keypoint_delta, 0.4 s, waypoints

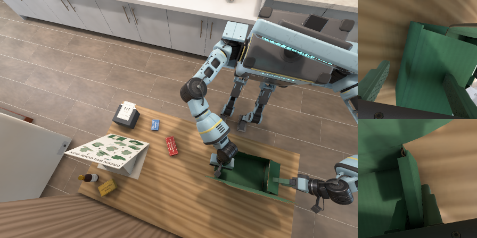R 145 947 53, -9 94 -32, -97 -1 25, 14. L 427 881 -10, -63 76 15, -74 -65 18, 78. Base. Camera 1771, -7 94 35, 100 7 0

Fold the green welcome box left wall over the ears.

R502506500497500500506501497 L486502496500500500500500500 B500500500
